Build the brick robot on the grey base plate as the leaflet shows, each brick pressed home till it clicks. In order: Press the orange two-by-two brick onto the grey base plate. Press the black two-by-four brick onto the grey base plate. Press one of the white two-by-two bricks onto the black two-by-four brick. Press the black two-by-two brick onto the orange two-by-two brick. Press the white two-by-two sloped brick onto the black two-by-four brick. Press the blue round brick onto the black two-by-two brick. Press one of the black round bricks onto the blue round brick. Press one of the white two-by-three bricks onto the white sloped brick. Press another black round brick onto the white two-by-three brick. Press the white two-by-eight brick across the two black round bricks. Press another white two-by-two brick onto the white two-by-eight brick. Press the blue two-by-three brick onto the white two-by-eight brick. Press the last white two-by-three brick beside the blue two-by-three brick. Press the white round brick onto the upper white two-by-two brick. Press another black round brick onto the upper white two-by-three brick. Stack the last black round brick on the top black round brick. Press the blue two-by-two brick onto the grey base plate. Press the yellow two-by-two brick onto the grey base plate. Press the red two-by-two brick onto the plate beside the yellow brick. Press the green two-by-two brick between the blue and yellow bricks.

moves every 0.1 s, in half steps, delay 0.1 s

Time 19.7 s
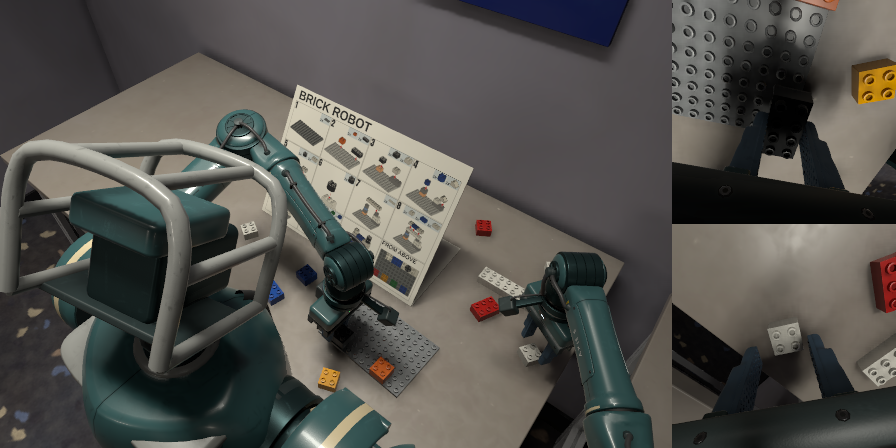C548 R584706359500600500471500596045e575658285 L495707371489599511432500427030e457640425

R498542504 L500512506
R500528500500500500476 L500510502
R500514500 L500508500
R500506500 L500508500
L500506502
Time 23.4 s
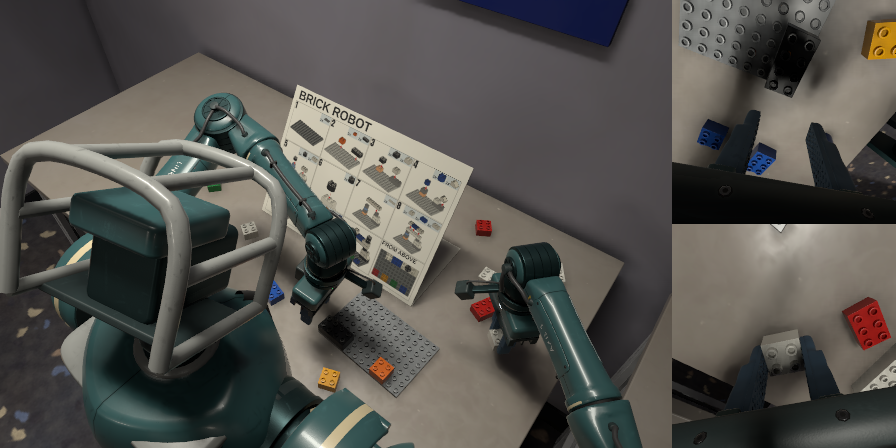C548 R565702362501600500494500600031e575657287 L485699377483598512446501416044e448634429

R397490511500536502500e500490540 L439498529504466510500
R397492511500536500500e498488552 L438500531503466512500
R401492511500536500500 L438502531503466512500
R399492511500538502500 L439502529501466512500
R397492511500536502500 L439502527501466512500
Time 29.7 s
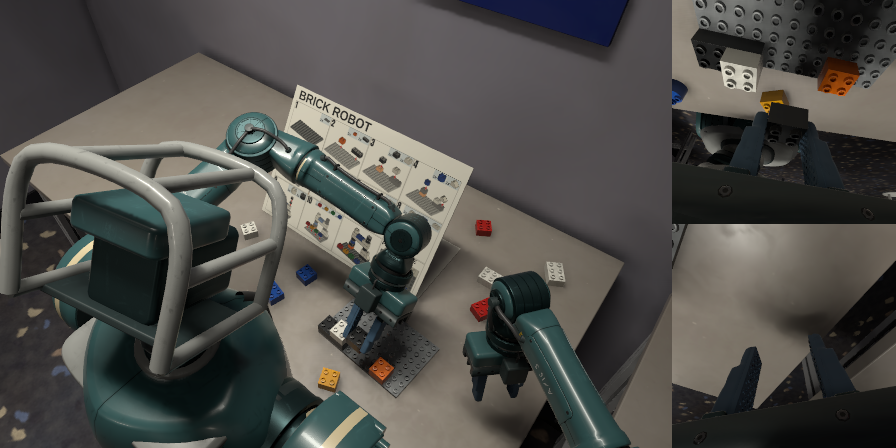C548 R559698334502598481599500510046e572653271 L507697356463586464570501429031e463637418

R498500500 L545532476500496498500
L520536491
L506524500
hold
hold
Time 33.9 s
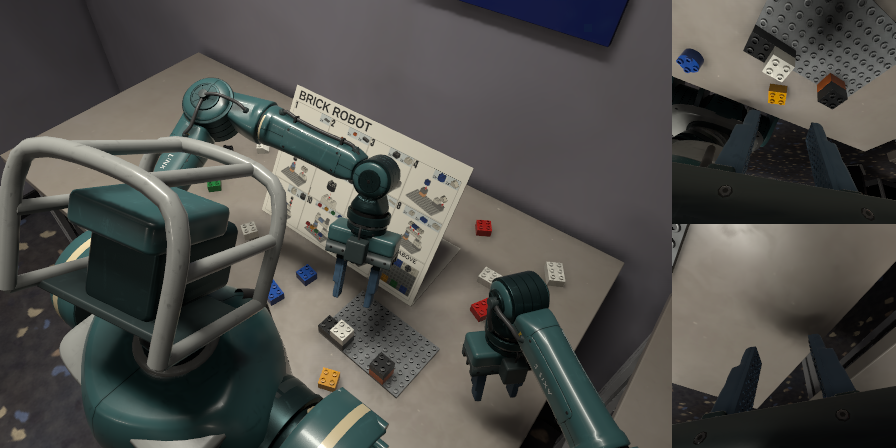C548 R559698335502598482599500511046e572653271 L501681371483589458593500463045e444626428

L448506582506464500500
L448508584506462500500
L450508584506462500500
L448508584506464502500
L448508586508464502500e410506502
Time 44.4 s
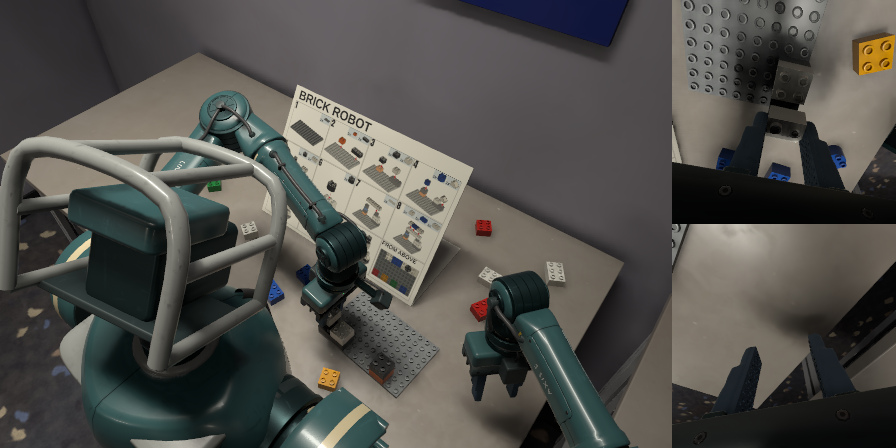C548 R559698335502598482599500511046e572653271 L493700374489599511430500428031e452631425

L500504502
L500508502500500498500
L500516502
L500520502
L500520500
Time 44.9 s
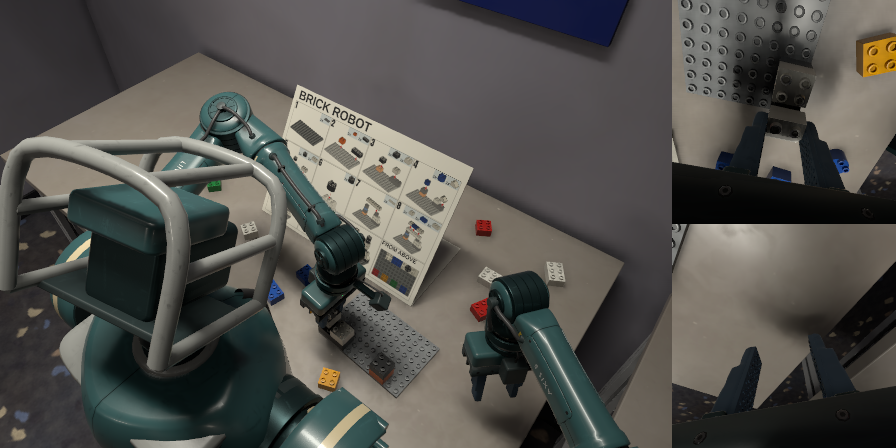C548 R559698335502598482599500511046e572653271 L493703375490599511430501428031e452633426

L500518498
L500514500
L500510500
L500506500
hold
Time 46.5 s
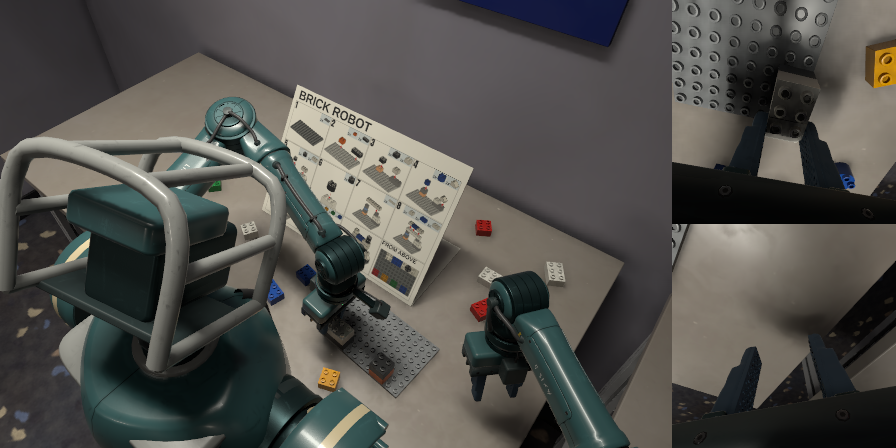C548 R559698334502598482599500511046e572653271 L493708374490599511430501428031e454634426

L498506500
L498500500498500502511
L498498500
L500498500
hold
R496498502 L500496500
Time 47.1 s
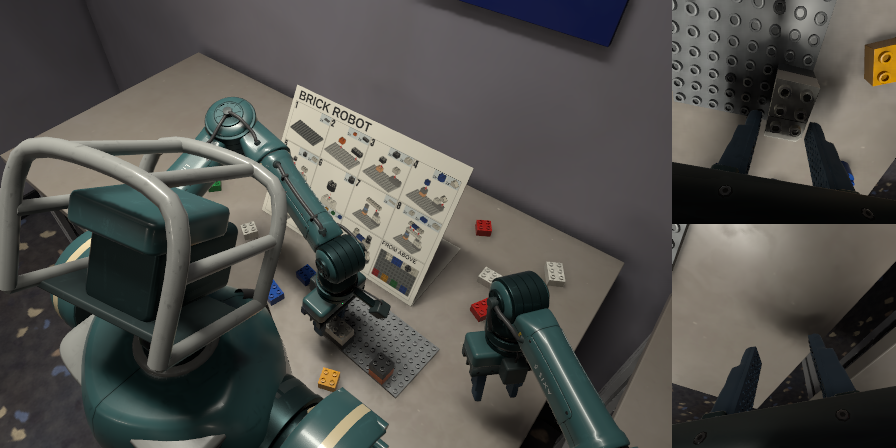C548 R559698335502598482599500511046e572653271 L493707374489599511430500428042e453635426

R478490509 L500476500
R455482518498502500500 L500452502
R429486527 L495428514498496498500
R410494534498502500500 L489416529498492496503
R402500537496502500500e506474590 L475428553496486494500e423470528
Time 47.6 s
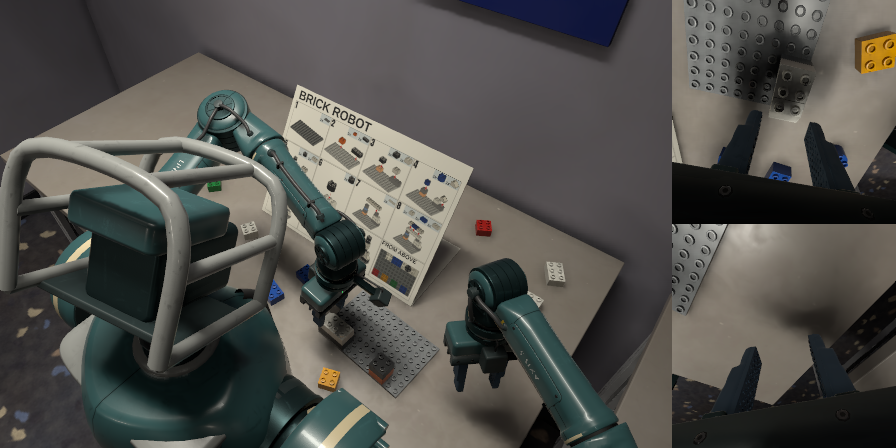C548 R547695339502598481600500510046e575651283 L492695376490599510432500427043e447628428

R398504539496502500500e499462600 L466446575492478492500e398484541
R398506539496504500500e491468606 L460468586492476492500
R398508539 L458480592492476492500
R400508537498502502500 L458490594494476490500
R400508539498502502500 L457496596494476490500
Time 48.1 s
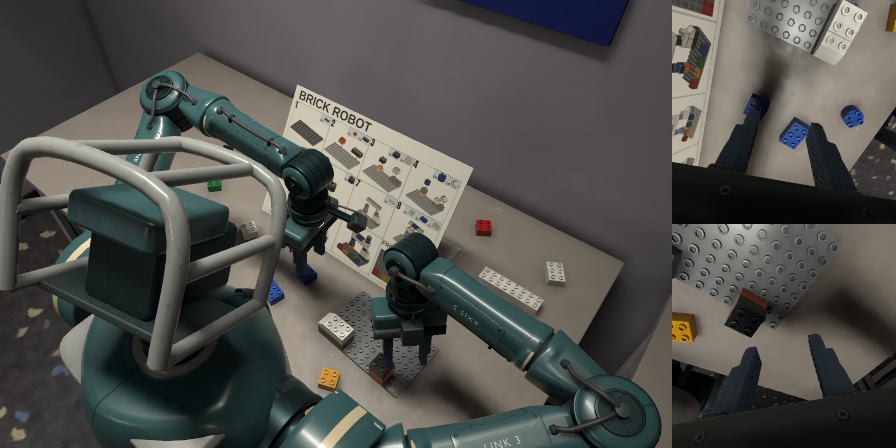C548 R522696348503597477600499507046e573644306 L483684395497600502446500416045e423629436

R398508539496504502500 L455500596496476490500
R400508537 L457500596496476490500e400524499
R400508537498502502500 L457498596496476490500
R398508539498504502500 L457498598496474490500
R402510539498504500500 L457500596498476490500
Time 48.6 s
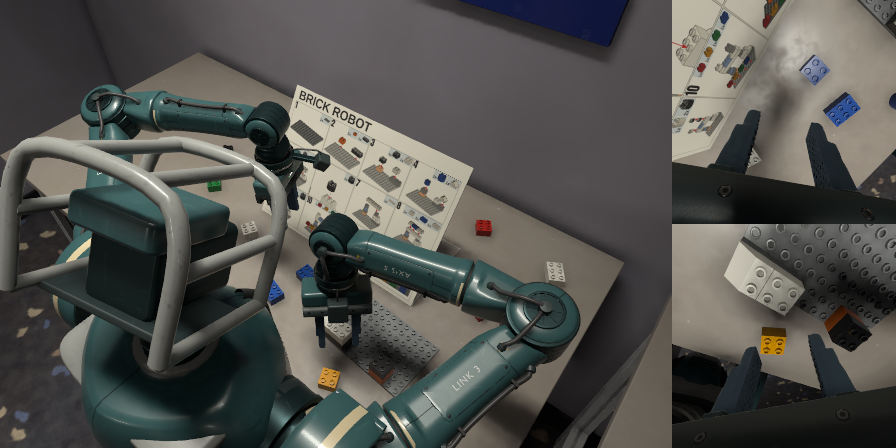C548 R494698358501597474600500505046e559643336 L471683421508600497467500406045e394637439

R402512537498502500500 L457498598499476488500
R408516536498502502500 L459498596499476488500
R416520532498502502500 L461500598501474488500
R439522525 L463502598501476488500
R463522516500500500500 L465504600501476488500e474510489
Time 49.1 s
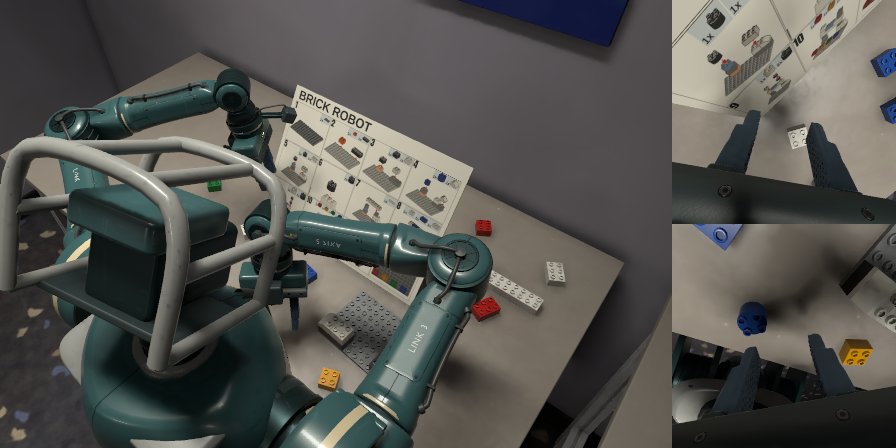C548 R468702368501596471600500503046e538644357 L460683448520598498490500401045e377645435

R484514507 L473508603501476488500e486504493
L485512603503476488500
L505520602503474488500
L530528595503476488500
L552532589505476488500
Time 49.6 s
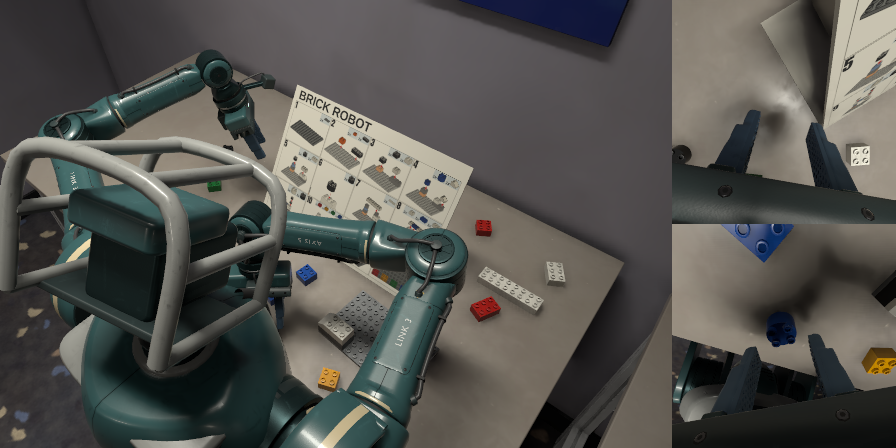C548 R463705370501596471600500502046e533646360 L454686476531595503513499401045e375647434

L566534579505476488500
L573536573505476488500e573504525
L577536572505474488500e581504524
L579534570507474488500e581512518
L581536568507476488500e589520514
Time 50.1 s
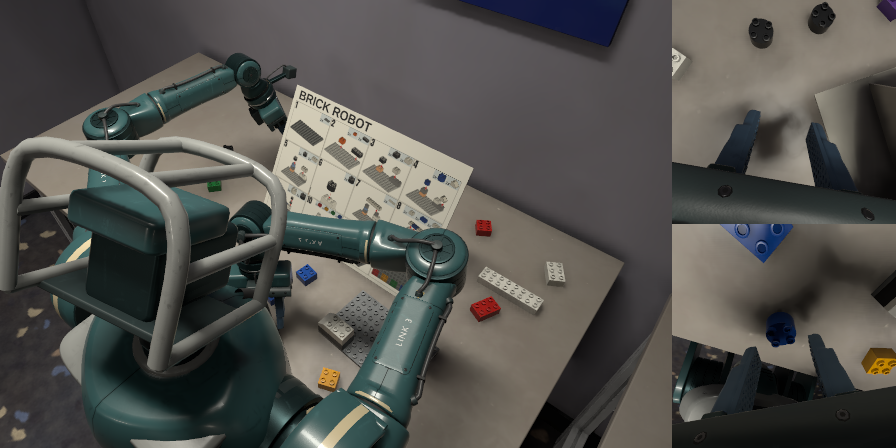C548 R463705370501596471600500503046e533646360 L473696500540591515537500407045e398650442

L577534564507478488500e594520510
R500502500 L571530557506480490500
L558524545504486492500
L543518530504490496500
L523508515
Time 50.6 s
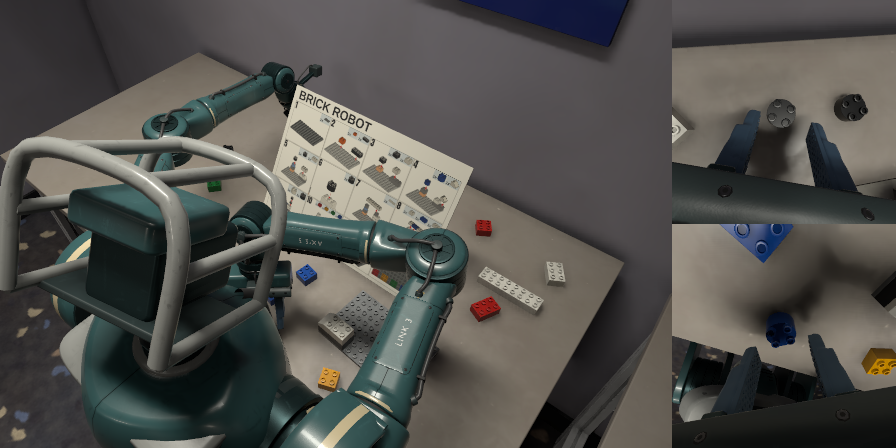C548 R463705370501596471600500503046e533646360 L489703515543586526552499414045e418655443

L510502502
L504500498500500498500
hold
hold
R498508494
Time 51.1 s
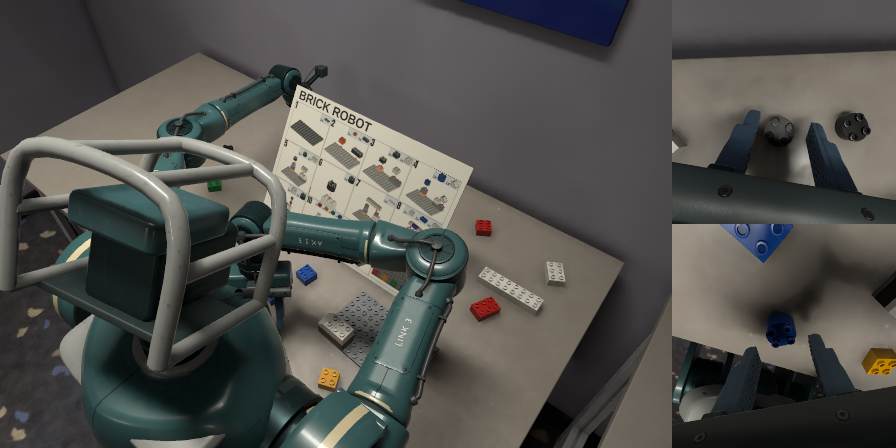C548 R463705370501596471600500503046e533646360 L492704517544586528554500416045e423656442

R496520490
R498530494
R498532498
R500528498
R500522500
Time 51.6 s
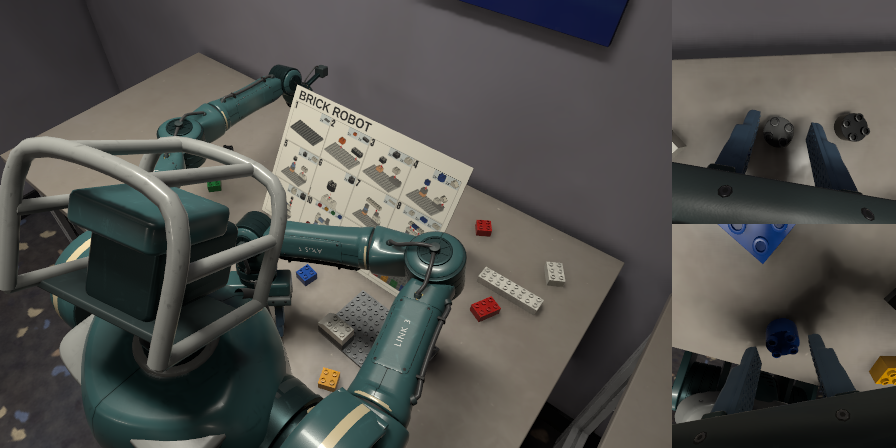C548 R462711368501596471600500502046e533649360 L492704517544586528554500416045e423656442

hold
R500504500
R500500500500500500475
hold
hold
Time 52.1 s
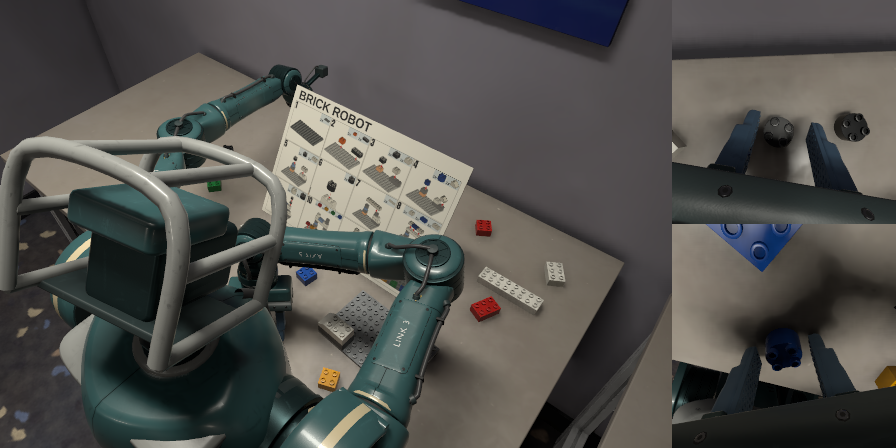C548 R462714368501596471600500503046e533650360 L492704517544586528554500416045e423656442

hold
hold
hold
R500496500
R502480502
R508460506
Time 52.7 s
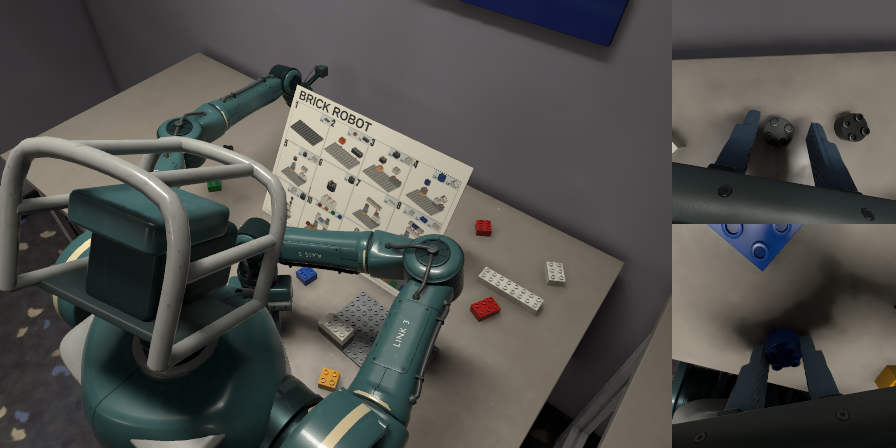C548 R462713368501596471600500503030e533650360 L492704517544586528554500416045e423656442

R529450525
R554448545
R569456557498498500500
R577466564
R581474566500496500500
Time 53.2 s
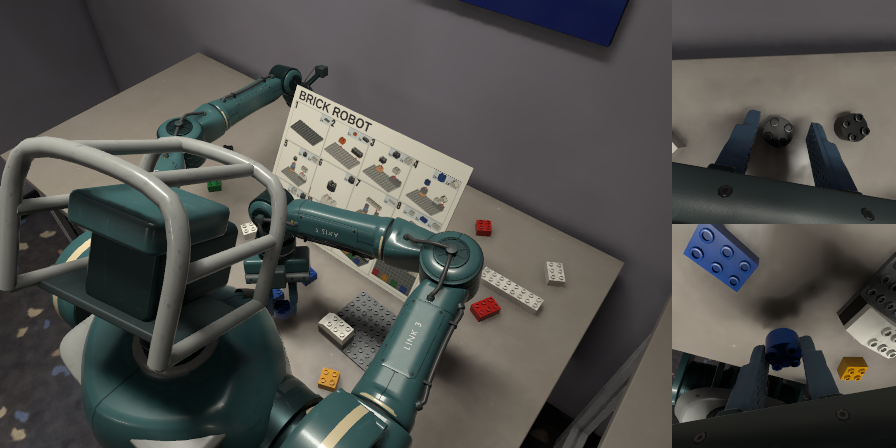C548 R473701377501595470600500503030e538645357 L492704517544586528554500416045e423656442

R585476566502494500500
R587474556500484500500e513474485
R586470538500472498500e511456480
R576464496502466498500e524442463
R560462451502464500500e541448446
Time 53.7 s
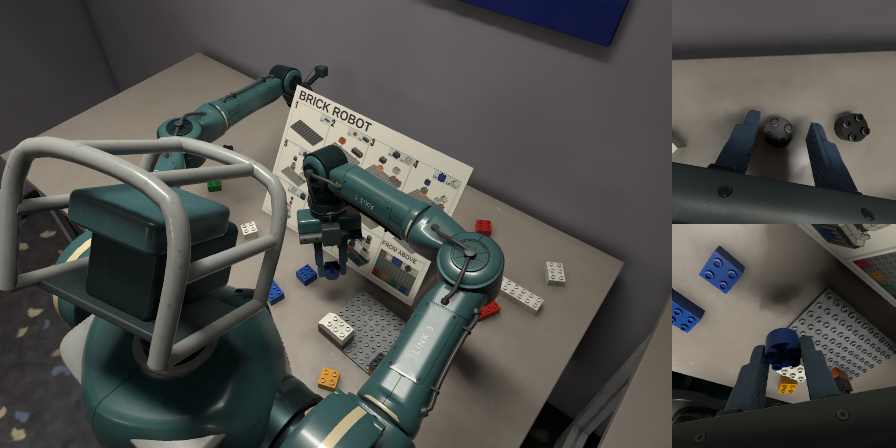C548 R496694393504595470599500516030e543639352 L492704517544586528554500416045e423656442

R546468422500462500500e549462438
R536476408498462500500e545458430
R531482403498462500500e541462428
R531488401498464500500e543482428
R531502401498464500500e548498426
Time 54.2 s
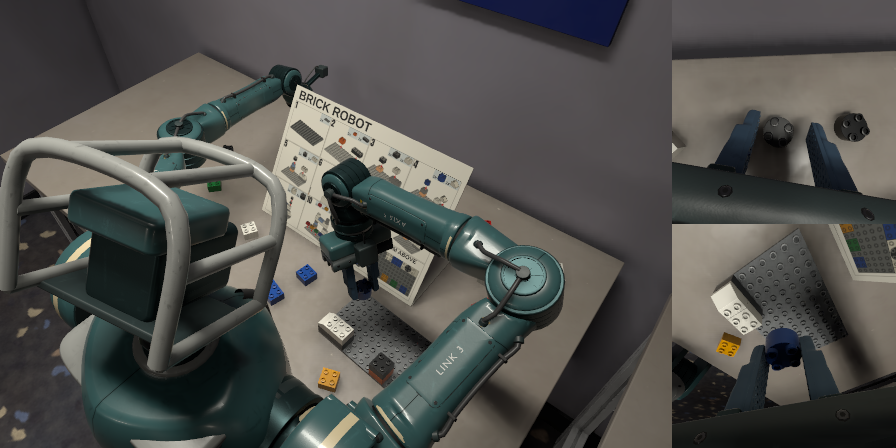C548 R510685370515596475585500552030e558626330 L492704517544586527554500416045e423656442

R528518407498464500500
R523542427498472500500
R514560451500482500500
R507558474500490500500 L500500502
R502542492
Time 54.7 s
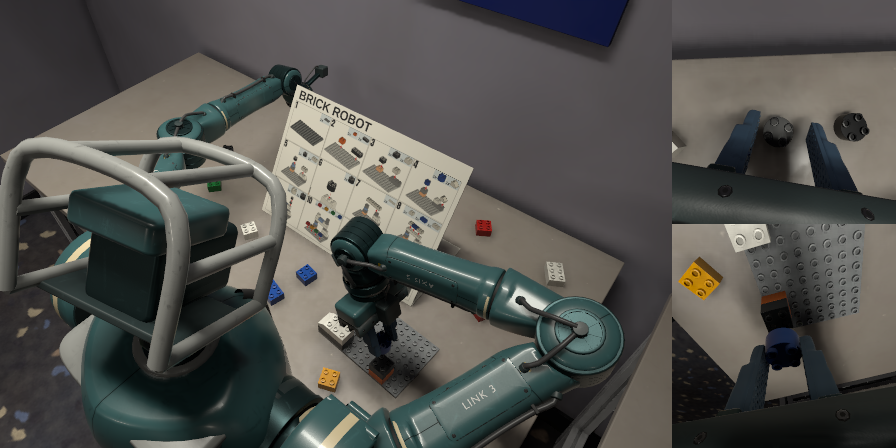C548 R516693351521596479570500571030e565631319 L492704517544586528554500416045e423656442

R500522498
R498508500
hold
hold
R502506500498502500500 L500520500500502500500
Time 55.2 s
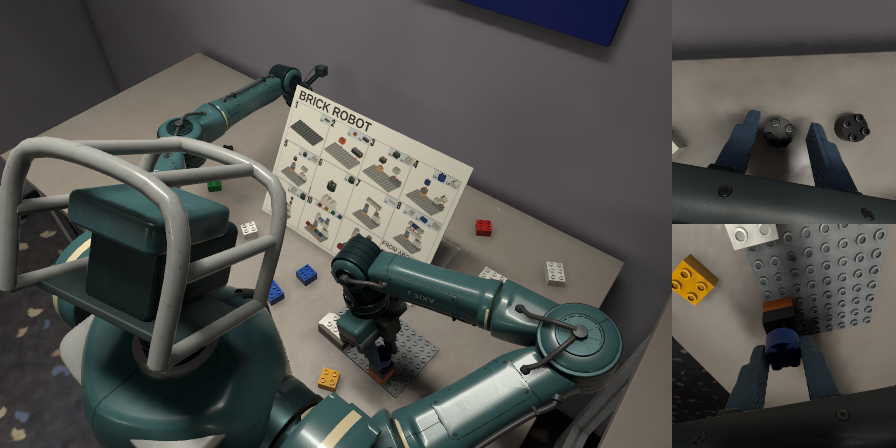C548 R516699350521596480569500573030e566634320 L492704517544586528554500416045e423656442

R502510500498504500500 L498538502
R502510500 L498540502500502500500
R500508500 L500526500500502500476
R500508498 L500514500500500500500
R500510500 L500506500
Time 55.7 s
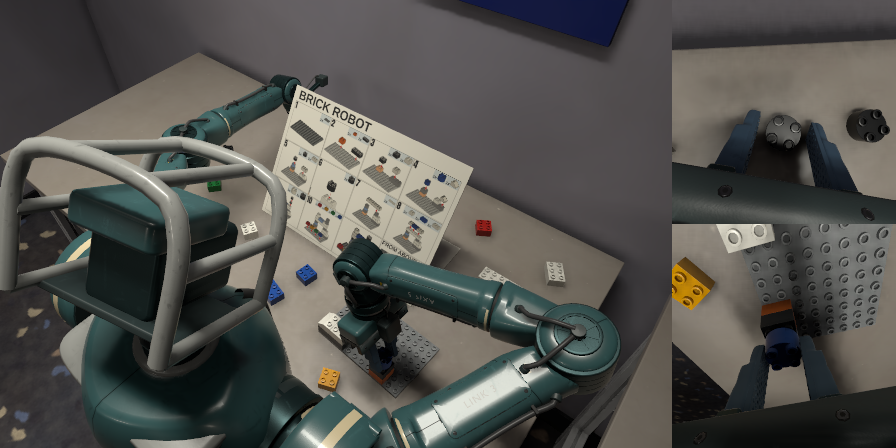C548 R516702350521595479570500571030e566635320 L492712517544586527552500415038e424660442

R500514500
R500520500
R500518500
hold
hold
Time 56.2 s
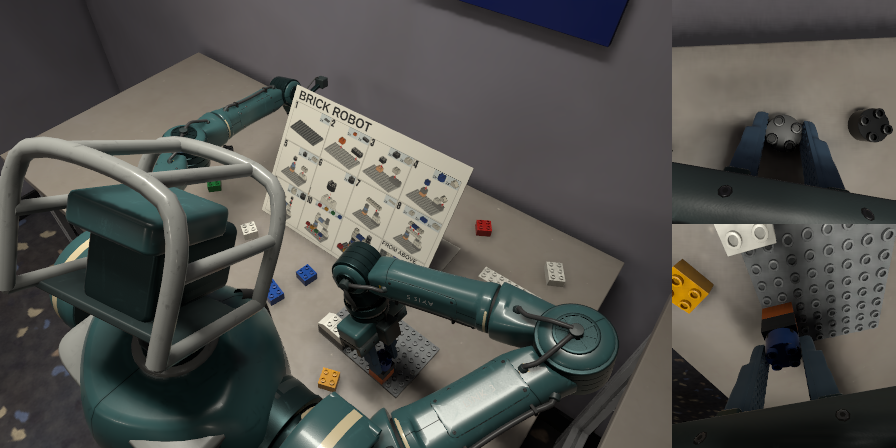C548 R516703350522595479570500571030e566636321 L492712517544586527552500415030e424660442

R500508500
R500502500500500502511
R500500500
hold
hold
R500494500 L500498500
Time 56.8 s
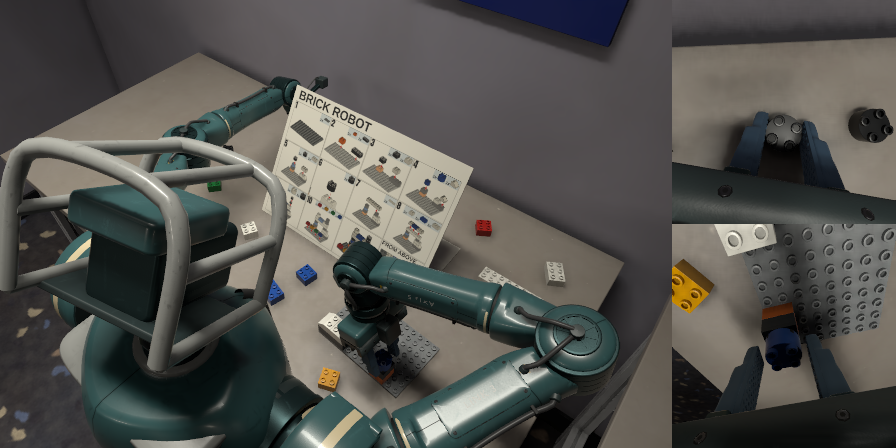C548 R516703350521595479570501571041e567636321 L492712517544586527552500415030e424660442

R500474500 L500480500
R506454502e497470484 L494458496
R529448511504508502500 L475440479500506500500
R557454521508516506503 L454434458500512500500e402456505
R579474530512522511500 L439438445500516500500
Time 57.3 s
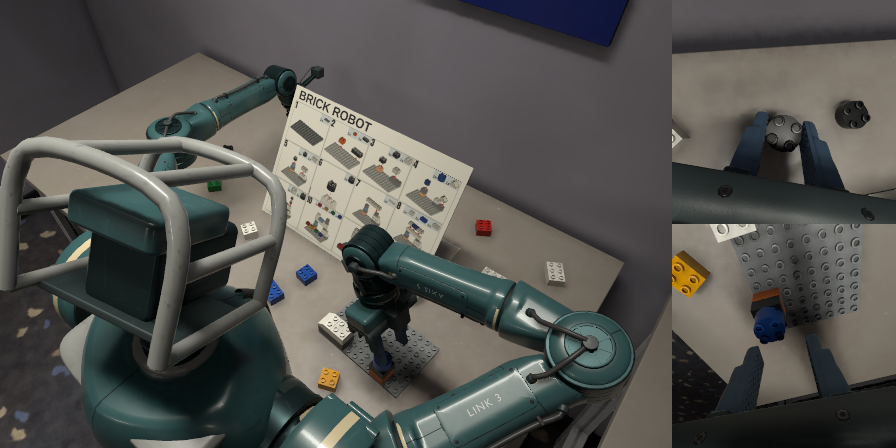C548 R523692353517597480574500567044e568632312 L487700513545585526549501413030e411653443

R592498534514526511500 L433446437498518500500
R598512537514528509500 L429452433498518500500
R598518539514528507500 L427456429498518500500
R598520545516528507500 L430458423498520500500
R596520549516528507500e507518480 L436458421498520500500e417494466
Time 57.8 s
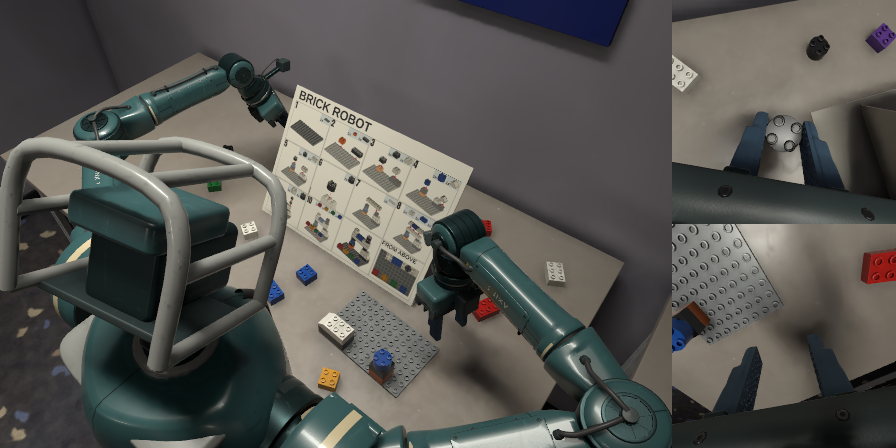C548 R546693362505599489588501548044e573639299 L469688496548585519536501407030e387650439

R596520553518530507500e504516490 L442460415498520500500
R592518554518528505500e504518502 L450464410498518500500
R593518560518528503500e501516516 L467470400498518500500
R591518564518528503500 L485476395498520502500
R589520566518528501500 L503484392498520502500
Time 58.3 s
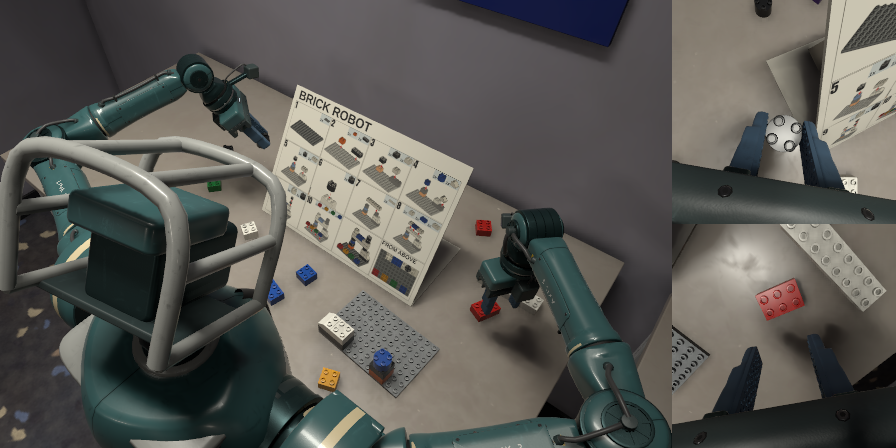C548 R575699379498600506598501520044e574645300 L456678468551586509518500402030e365651428

R589518568520528501500 L521488391498520500500
R589518568520528499500 L535496392498520500500
R589518568518528499500 L545502394498518500500
R583516568518526497500 L551504398498518500500
R573516563516524497500 L555504400498520500500e529478519
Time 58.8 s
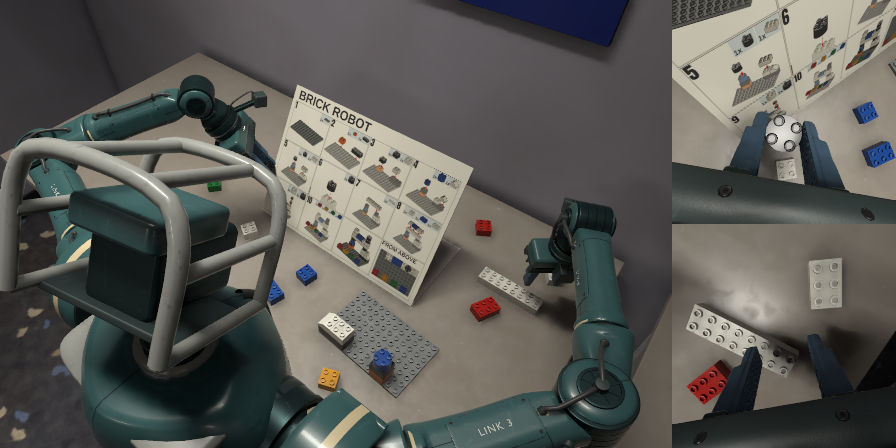C548 R597703395500598521600501496044e573649310 L464677443551586502503500400030e364651428

R556512551512518497500 L555506402500520500500e541476524
R540508538508512496500 L557508403500520498500e551478526
R521504521 L557510403498518498500
R506502510502502498500 L557508403498518500500
L557506403498518500500
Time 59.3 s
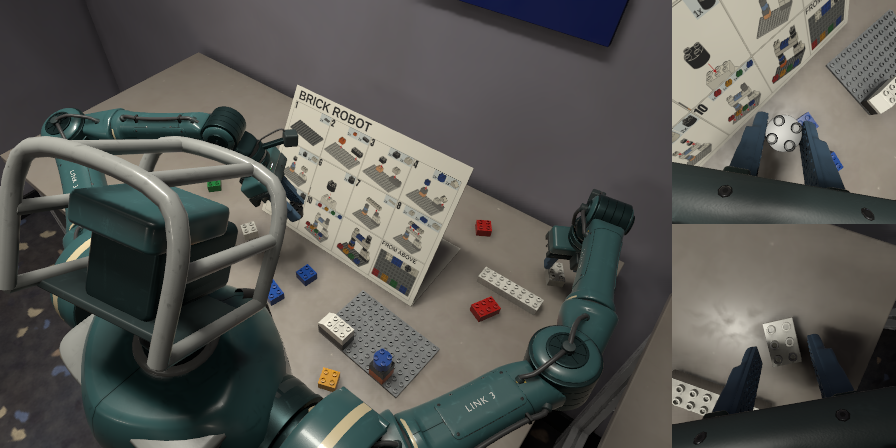C548 R608705405504596529599500484044e568653323 L479680416551586493485500401030e377645434

L557506405500518500500
L555508404500518498500e593468516
L555508404498518498500e600470509
L555506404498518500500e606472503
L554506406500518500500e610476495
